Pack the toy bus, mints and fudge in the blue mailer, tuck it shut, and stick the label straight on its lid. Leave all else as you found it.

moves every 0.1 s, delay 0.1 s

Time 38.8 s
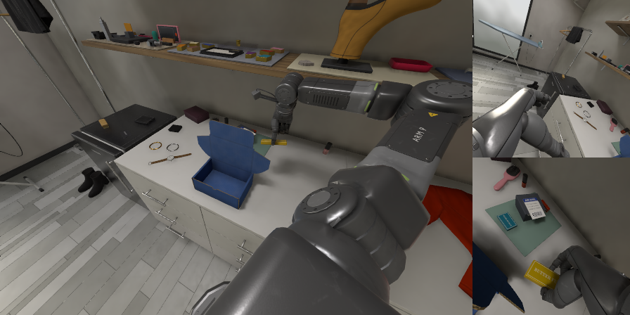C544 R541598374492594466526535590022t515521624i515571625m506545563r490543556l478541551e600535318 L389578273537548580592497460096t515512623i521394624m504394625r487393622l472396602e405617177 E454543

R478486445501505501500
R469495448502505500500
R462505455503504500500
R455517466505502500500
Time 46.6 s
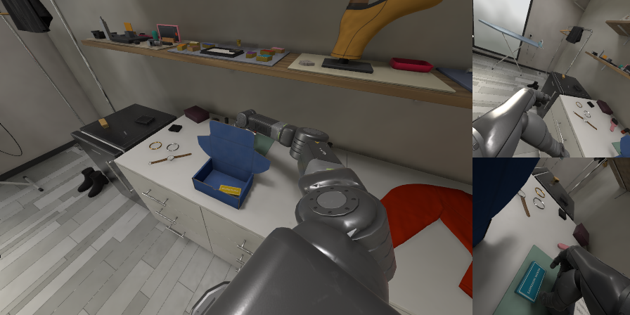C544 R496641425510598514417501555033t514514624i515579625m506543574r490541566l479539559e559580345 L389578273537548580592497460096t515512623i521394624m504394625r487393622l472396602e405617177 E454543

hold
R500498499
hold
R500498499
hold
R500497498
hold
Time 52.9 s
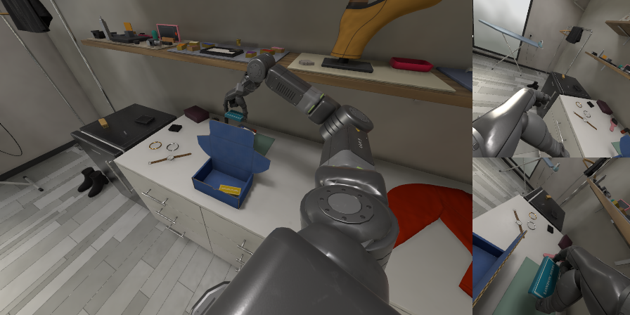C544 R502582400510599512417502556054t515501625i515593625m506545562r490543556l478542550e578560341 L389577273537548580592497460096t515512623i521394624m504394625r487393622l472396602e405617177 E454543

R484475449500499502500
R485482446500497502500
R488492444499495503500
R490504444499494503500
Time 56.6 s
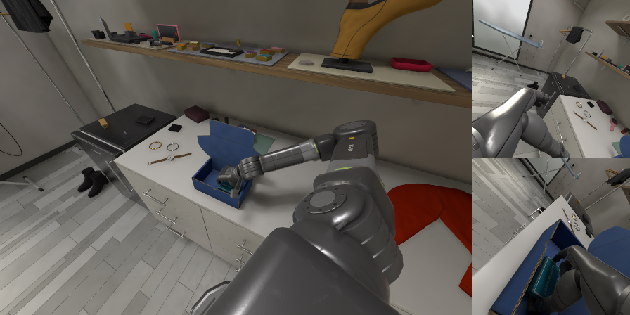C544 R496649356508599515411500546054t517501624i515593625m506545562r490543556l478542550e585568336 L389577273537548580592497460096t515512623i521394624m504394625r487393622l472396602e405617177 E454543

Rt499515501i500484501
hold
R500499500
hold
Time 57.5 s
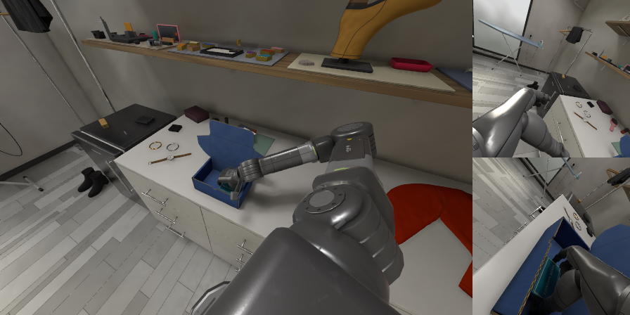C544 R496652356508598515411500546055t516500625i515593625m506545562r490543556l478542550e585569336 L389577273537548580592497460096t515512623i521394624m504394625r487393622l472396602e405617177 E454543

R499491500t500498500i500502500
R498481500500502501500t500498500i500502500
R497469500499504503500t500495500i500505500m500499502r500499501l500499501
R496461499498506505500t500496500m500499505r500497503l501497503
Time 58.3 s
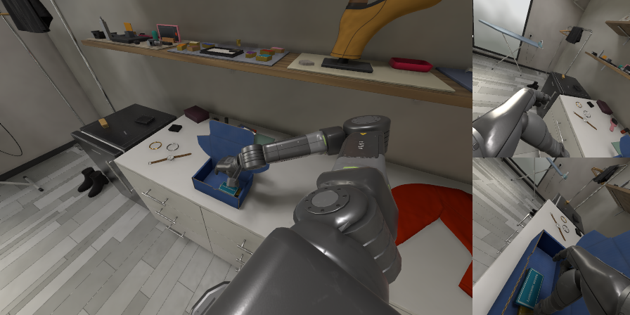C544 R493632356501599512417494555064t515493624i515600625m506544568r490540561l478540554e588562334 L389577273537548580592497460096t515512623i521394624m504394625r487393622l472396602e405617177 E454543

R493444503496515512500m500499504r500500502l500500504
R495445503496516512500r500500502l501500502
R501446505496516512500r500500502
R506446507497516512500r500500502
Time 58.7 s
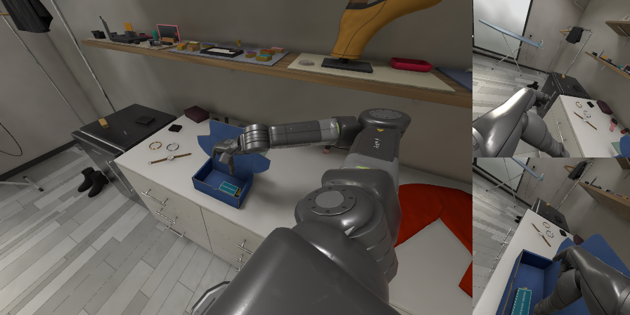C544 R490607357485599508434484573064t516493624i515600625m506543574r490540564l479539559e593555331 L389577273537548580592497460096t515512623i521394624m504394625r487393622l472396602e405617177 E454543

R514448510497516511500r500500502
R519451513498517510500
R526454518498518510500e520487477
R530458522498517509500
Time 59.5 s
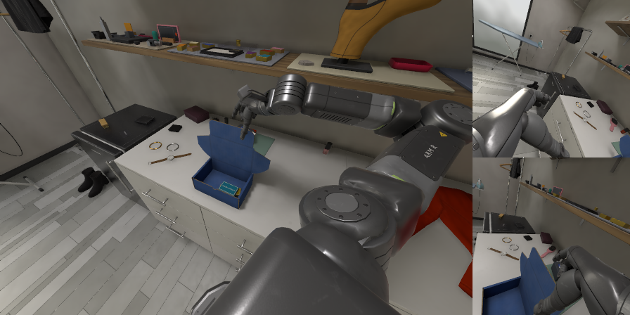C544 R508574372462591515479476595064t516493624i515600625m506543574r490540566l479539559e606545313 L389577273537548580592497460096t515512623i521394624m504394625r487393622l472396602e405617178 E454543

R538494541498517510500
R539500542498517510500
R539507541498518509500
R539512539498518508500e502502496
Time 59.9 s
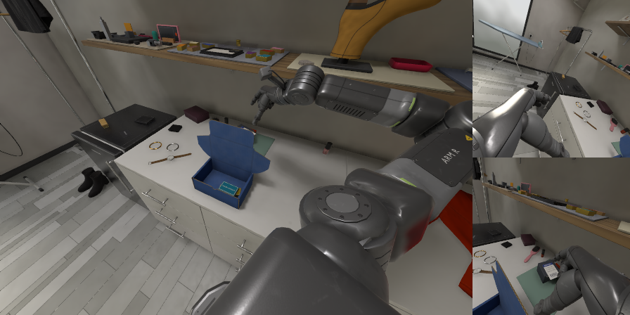C544 R522572387455587521502478597064t516493624i515600625m506543574r490540566l479539559e608543309 L389577273537548580592497460096t515512623i521394624m504394625r487393622l472396602e405617178 E454543

R538517537498518508500e502505498
R537519535498518508500
R535521531498518508500
R530521526498516507500
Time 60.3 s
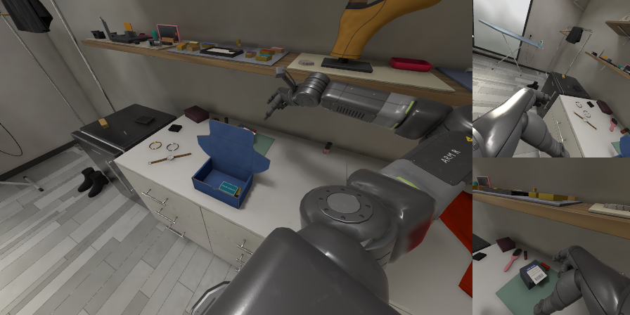C544 R537578402451582530528483594064t516493624i515600625m506543574r490540566l479539559e609544307 L389577273537548580592497460096t515512623i521394624m504394625r487393622l472396602e405617178 E454543

R522517518499513505500
R514511512499510503500
R506505505500505502500
R500501502500502501500
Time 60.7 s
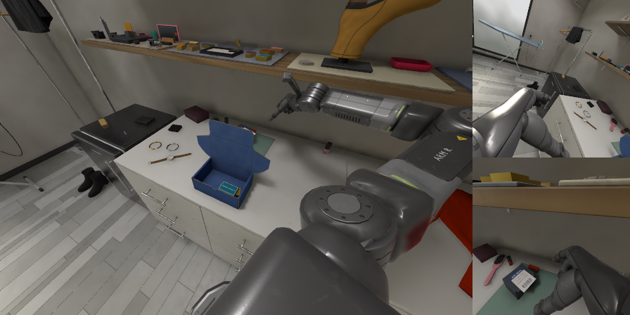C544 R547585410451579537546488588064t516493624i515600625m506543574r490540566l479539559e609545308 L389577273537548580592497460096t515512623i521394624m504394625r487393622l472396602e405617177 E454543

hold
R498499500
hold
hold
hold
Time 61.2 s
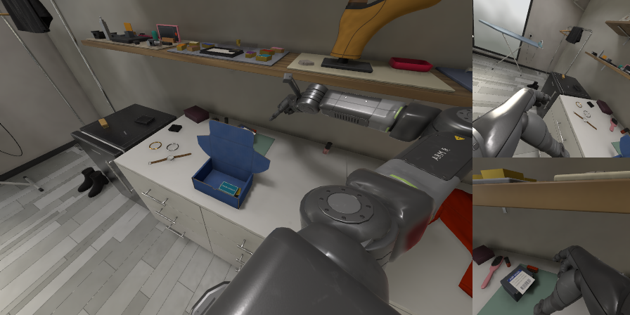C544 R548585411450578538548488587064t516493624i515600625m506543574r490540566l479539559e609546309 L389577273537548580592497460096t515512623i521394624m504394625r487393622l472396602e405617177 E454543

R498499499
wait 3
R499501500 L499501500
R499505500e499502500 L499505500e499504498
R498511500e498505500 L498511500e497509497
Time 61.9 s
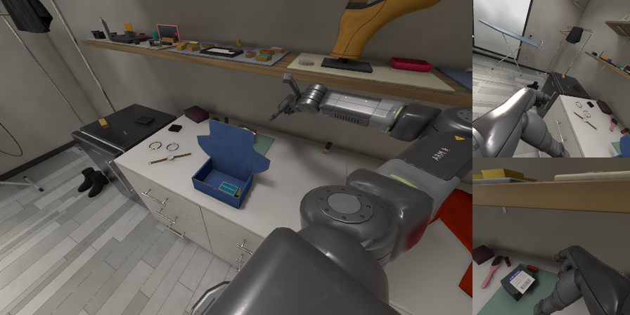C544 R548586410450578538548488587064t516493624i515600625m506543574r490540566l479539559e608546309 L389577273537548580592497460096t515512623i521394624m504394625r487393622l472396602e405617177 E454543

R498516500e498510500 L498518500e496515497
R498521500500500499500e497514500 L498522500e496520498
R499526500e497517500 L498527501e498524497
R498529500e496518501 L498530501e499526496
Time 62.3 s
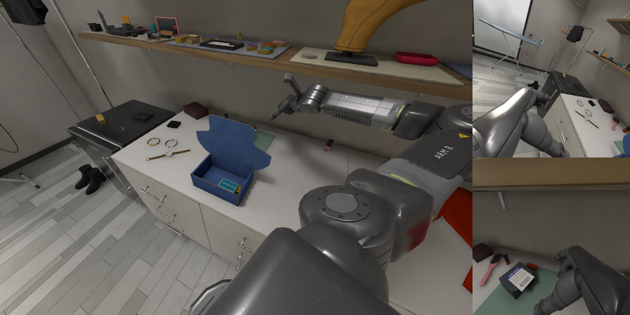C545 R549586409451579538548488587064t516493624i515600625m506543574r490540566l479539559e609543307 L391578272537548580592497460096t515512623i521394624m504394625r487393622l472396602e405617174 E454543

R498528500e496518500 L498529500e498525497
R498526500e496519500 L498527499499500499500e497525498
R499523500e497518499 L498524500e495523500
R498521500e496518499 L498523500e495522500
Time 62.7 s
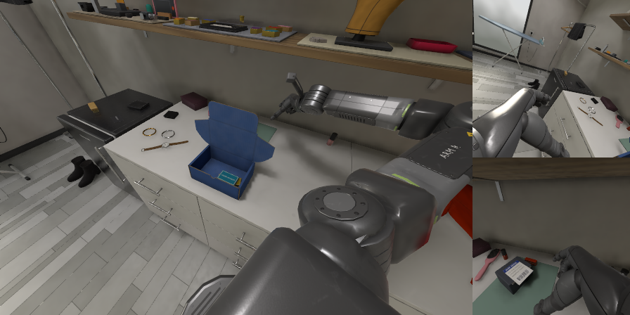C546 R552587406451579538548488587064t516493624i515600625m506543574r490540566l479539559e611539304 L393579269537548580591497460096t515512623i521394624m504394625r487393622l472396602e408616170 E454543

R498522500e496517499 L499523500e496523499
R498522500499500500500e496517499 L499523500e496523499
R499521500e496517499 L498521500e495522499
R499519500e496516498 L498521500e494521499
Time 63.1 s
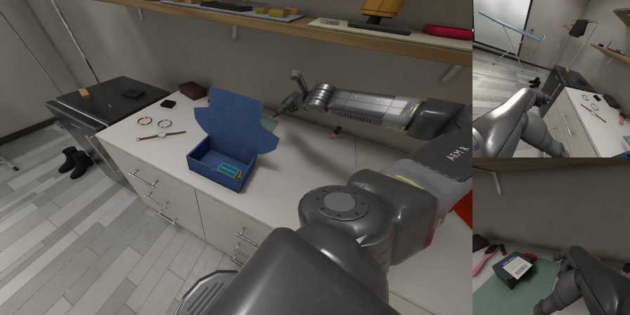C548 R556586402451579538548488587064t516493624i515600625m506543574r490540566l479539559e613537300 L397578266537548579591496460096t515512623i521394624m504394625r487393622l472396602e409616167 E454543

R499521500e495517498 L498522500e494522499
R499522500500500499500e495518498 L499523500e494523499
R498522500e494518498 L499523500e494523499
R499521499e494517497 L499524500e494523499
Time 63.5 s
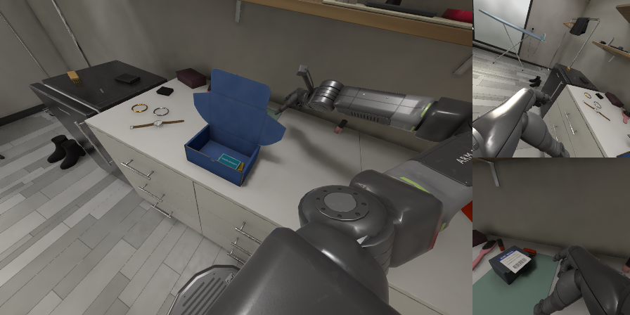C549 R561585398452579537548488587064t516493624i515600625m506543574r490540566l479539559e615533296 L401576262537548579591496459096t515512623i521394624m504394625r487393622l472396602e411613163 E454543

R499521499e494517497 L497529501499500499500e495525500
R499521499e494518497 L495535503498500497500e496528501
R499521500e493518496 L494540505497500496500e497529502
R499520499e493518496 L493543505497500496500e498530502
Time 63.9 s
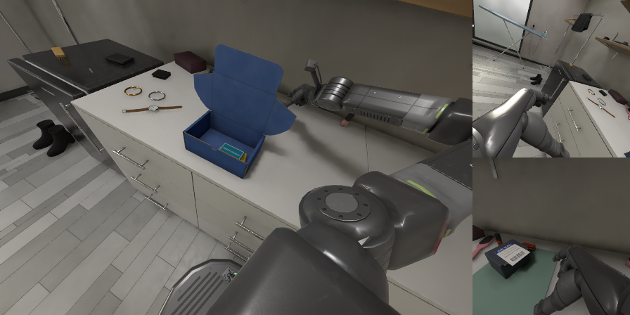C552 R567581392452579538549488587064t516493624i515600625m506543574r490540566l479539559e618528288 L406577258539549578591493459096t515512623i521394624m504394625r487393622l472396602e414613158 E454543

R500518499501500501500e492517494 L494541505497500497500e497530502
R500514499e491514493 L495534503497500498500e492527504
R501508499e493510494 L497522502498500498500e492519504
R500501498 Le496509502
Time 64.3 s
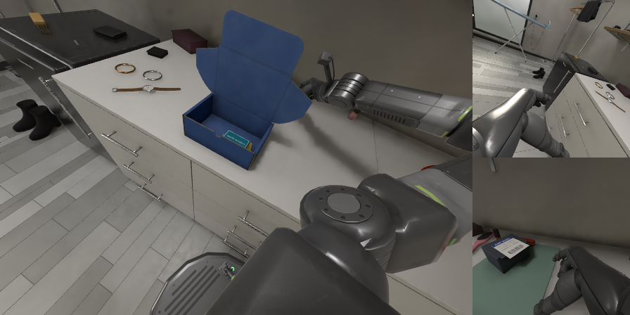C554 R574576385452579539550488586064t516493624i515600625m506543574r490540566l479539559e621521278 L410579255542551575590488459096t515512623i521394624m504394625r487393622l472396602e417610154 E454543

hold
hold
L500502499
hold
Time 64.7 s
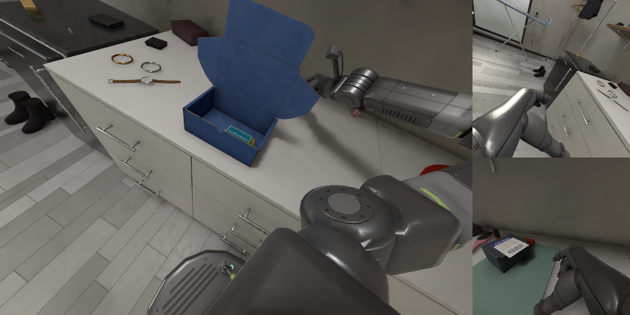C554 R575574384452578539550488586064t516493624i515600625m506543574r490540566l479539559e622520277 L410578254542550575590487458096t515512623i521394624m504394625r487393622l472396602e417609153 E454543

hold
R499499511t499506500i500494500
R499499525t499511500i500489500
R500501541t499512500i500488500
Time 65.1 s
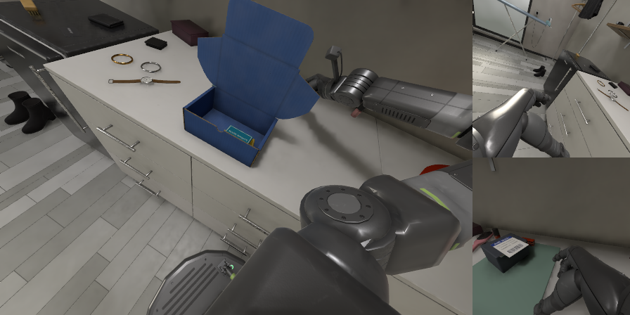C554 R575574386452578539550488586062t515494624i515599625m506543574r490540566l479539559e622520278 L410579254542550575590487458096t515512623i521394624m504394625r487393622l472396602e417609153 E454543

R501502551t500511500i500489500
R502503558501499500500t500512500i500488500
R503502561t500512500i500488500
R502500562t500511500i500489500
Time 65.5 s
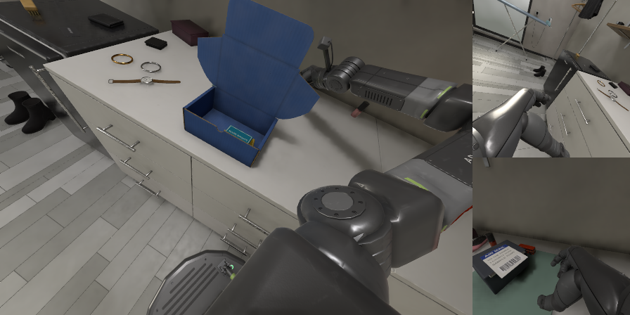C554 R576575407451578538549488586037t515511625i515581625m506543574r490540566l479539559e616526298 L410579254542551575590487458096t515512623i521394624m504394625r487393622l472396602e417609153 E454543

R499497562t500509500i500495500
R492495557t500502500i500496500
R487494551t500502500
R484496538501501500500i501496499
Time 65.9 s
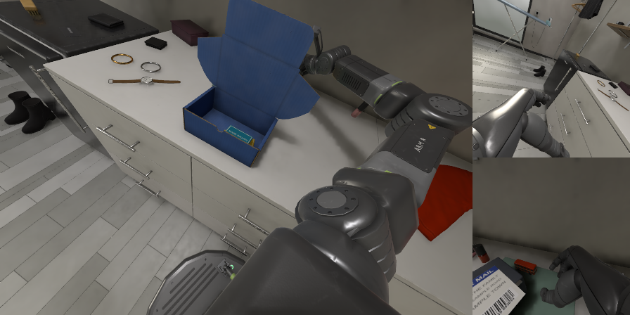C554 R575575430451578538548488587024t515520625i515574626m506543574r490540566l479539559e606547316 L410579254542551575590487458096t515512623i521394624m504394625r487393622l472396602e417609153 E454543

R485498525t501506499i501491499m500500498r500500498l500500499
R490497512t500501500i500499500m500501500r500500501l500500501
R496496504i499502501r500500501
Rr500500501l500500501
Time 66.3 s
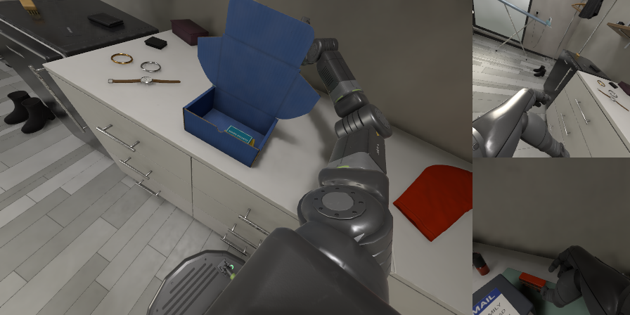C554 R570574439451578539549488586019t515523624i516569625m506543573r490540566l479539559e598557323 L410579254542551575590487458096t515512623i521394624m504394625r487393622l472396602e417609153 E454543

Rm500500501 L500500499
R500499499
R498503501
R493509505
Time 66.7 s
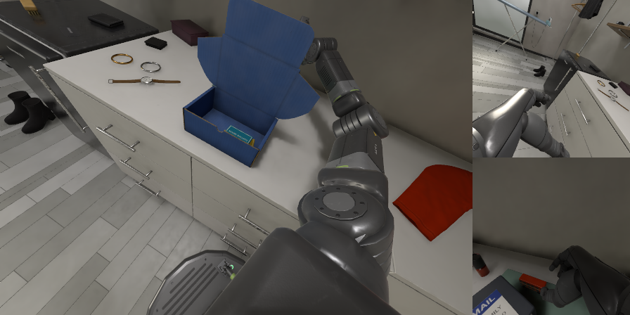C554 R570575440451578539549488586022t515521625i515572626m506544574r490540566l479539560e597557324 L410579254542551575590487458096t515512623i521394624m504394625r487393622l472396602e417609153 E454543

R489515509
R486519511500499500500
R488519510
R489515508
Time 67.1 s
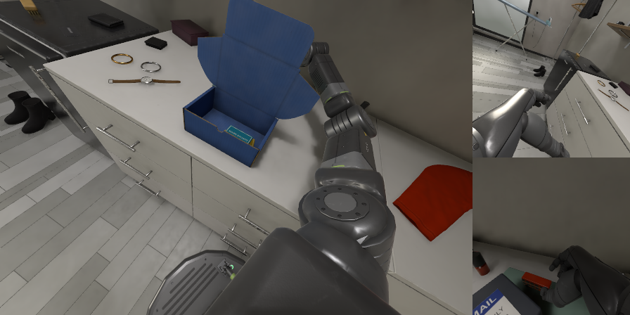C554 R567580443451578539549488586022t515521625i515572626m506544574r490540566l479539560e593561326 L410579254542551575590487458096t515512623i521394624m504394625r487393622l472396602e417609153 E454543

R492512506
R492509504
R494507502
hold
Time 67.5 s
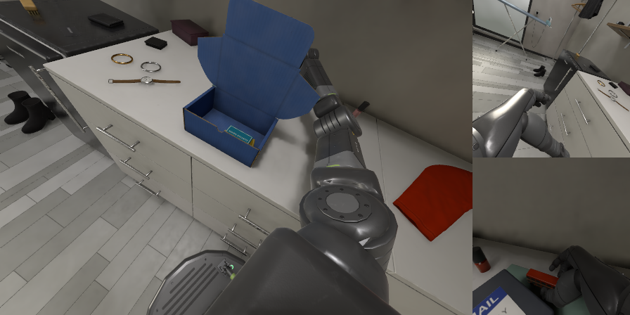C554 R563586446451578538548488587022t515521625i515572626m506544574r490540566l479539560e587565329 L410579254542551575590487458096t515512623i521394624m504394625r487393622l472396602e418609153 E454543

R499500499
hold
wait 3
R501497498
hold
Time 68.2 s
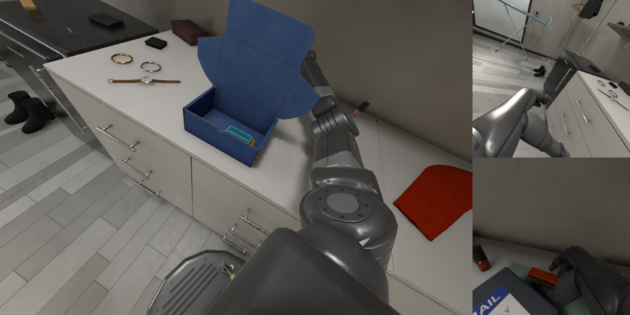C554 R562587446451578539548488587022t515521625i515572626m506544574r490540566l479539560e587565329 L410579254542551575590487458096t515512623i521394624m504394625r487393622l472396602e418609153 E454543

hold
hold
R499499499t500504500i500495500
R499500499t500506500i500493500
R499500499t500506500i500493500
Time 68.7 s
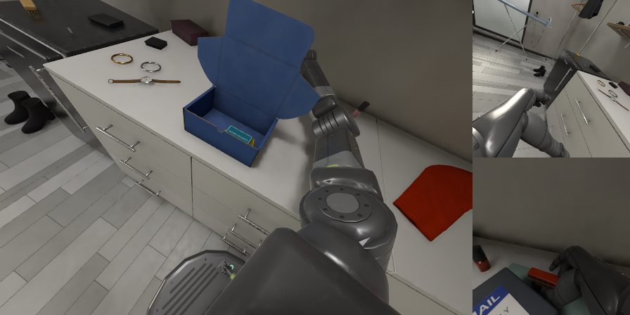C554 R562587446451578539548488587020t515523625i515570626m506544574r490540566l479539560e587565329 L410579254542551575590487458096t515512623i521394624m504394625r487393622l472396602e418609153 E454543

Rt500505500i500492500
Rt500505500i501493500
Rt500505500i501492500
Rt500500499i501495499
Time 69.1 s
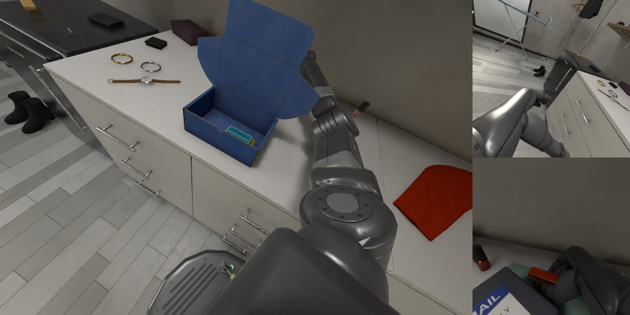C554 R562587446451578539548488587010t515529625i515562626m506544574r490540566l479539560e587565329 L410579254542551575590487458096t515512623i521394624m504394625r487393622l472396602e418609153 E454543

Rt500505498i501492497m500500499r500500499l500500499
Rt501510497i502488496m500500497r500500497l500500497
Rt502515496i502488495l501500497
R500498499m500500497r500500497
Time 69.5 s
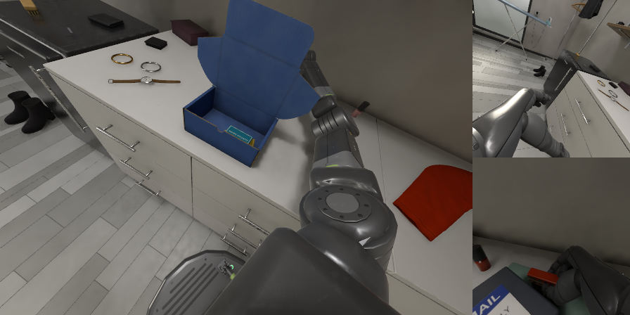C554 R562588446451578539548488587009t515528624i516559625m506544573r490540565l479539559e587565329 L410579254542551575590487458096t515512623i521394624m504394625r487393622l472396602e418609153 E454543

R501497498t502515496i502488496m500500497r500500497l501501497
R504494495m500500497r500500497
R509490490m500500497r500500497
R515486484m500500497r500500497l500500498
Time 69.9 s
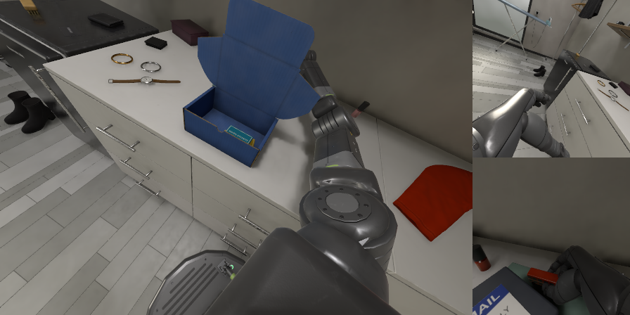C554 R563587446451578539548488587008t515529624i516560626m506544569r490540561l479540555e588565329 L410579254542551575590487458096t515512623i521394624m504394625r487393622l472396602e418609153 E454543

R520485478
R525485469500501500500m500500497r500501497l500500498
R528486460e545435464
R526487452500500500500m500500497l500501498e537420459
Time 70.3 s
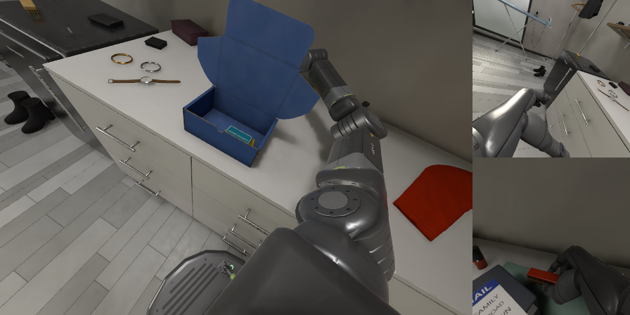C554 R570583438451578539549487586008t515529624i516560626m506544566r491540558l479540553e600557321 L410579254542551575590487458096t515512623i521394624m504394625r487393622l472396602e418609153 E454543

R524490446
R516492443m500501498r499501499l500501499
R508493441499500501500
R501492440
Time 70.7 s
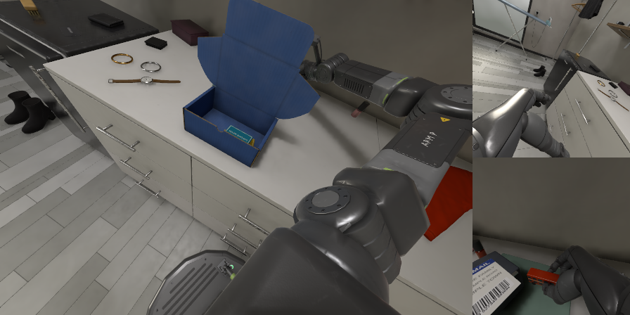C554 R578579419452578540549487586008t515529624i516560626m507544563r490541557l479541551e611527305 L410579254542550575590487458096t515512623i521394624m504394625r487393622l472396602e417609153 E454543

R497492439r500502499l500501500
R495491443
R494491448
R493492459
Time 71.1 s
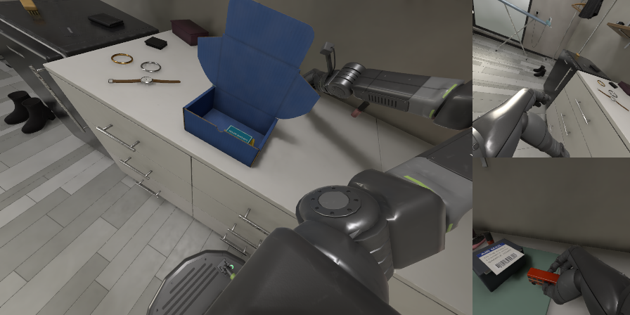C554 R578576397451578540550488586008t515529624i516560626m507545563r490543556l478542551e617518287 L410579254542550575590487458096t515512623i521394624m504394625r487393622l472396602e417609153 E454543

R494494470
R496497484
R498498494
hold
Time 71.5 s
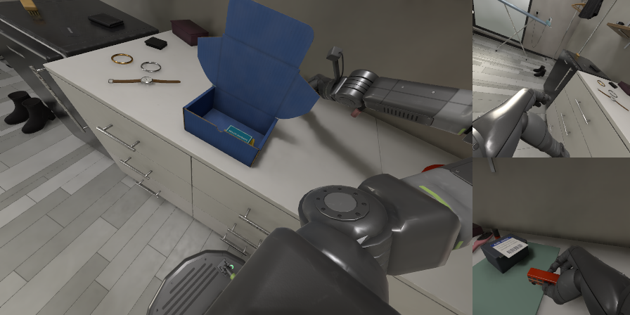C554 R576574384451578539550488586008t515529624i516560626m507545563r490543556l478542551e620516277 L410579254542550575590487458096t515512623i521394624m504394625r487393622l472396602e417609153 E454543

Rt503513497
hold
hold
hold
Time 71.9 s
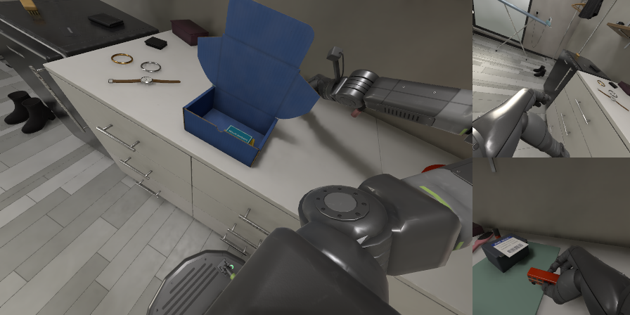C554 R576574384451578539549488586008t516529624i516560626m507545563r490543556l478542551e620516277 L410579254542551575590487458096t515512623i521394624m504394625r487393622l472396602e417609153 E454543

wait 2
R499497500 L500497499
R500492499e504499500 L500492499e500492498
R500485499e508496499 L500486499501500501500e502484495
R501479498501501500500e511492499 L500480498e504477493
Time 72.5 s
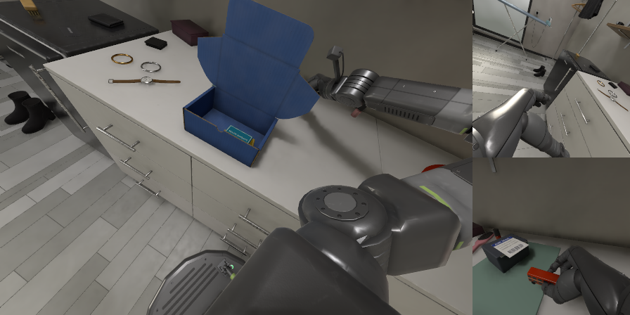C554 R575574385451578539549488586008t516529624i516560626m507545563r490543556l478542551e621517277 L410578255542550575590487458096t515512623i521394624m504394625r487393622l472396602e417608153 E454543

R501476498e510487501 L501476498e504473494
R500471498501500500500e510483501 L500472498e502469497
R500470499e509482501 L500471499500500500500e502469498
R500472500e508482502 L500473499e503471498
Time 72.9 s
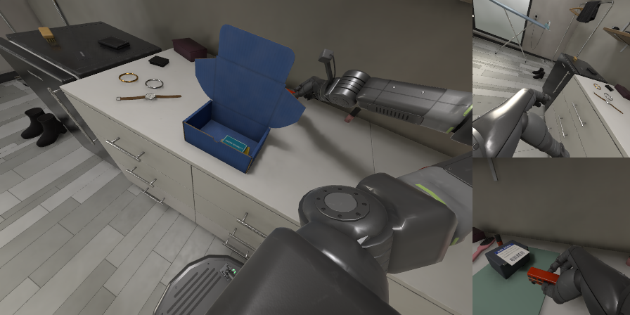C552 R570575390451577540549487586008t516529624i516560626m507545563r490543556l478542551e619522283 L405579258541550576590488459096t515512623i521394624m504394625r487393622l472396602e413609156 E454543

R499475500e508483503 L499476500e504473498
R499475500e508483503 L499477500e505473497
R499477499e507484503 L499479500e506475497
R499477499e506483502 L499478499e505475498
